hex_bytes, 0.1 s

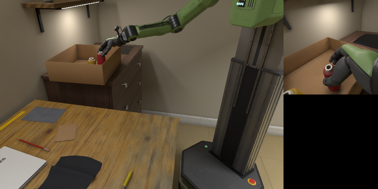R -240 360 1171, -65 70 -30, -44 -3 90, 54, tips 15 13 125, 21 82 126, 4 82 125, -12 83 122. Camera 1322, 0 48 88, 100 0 0

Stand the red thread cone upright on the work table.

7E57FF82D8198028017917FF8188008037E28008017E08018007E9800
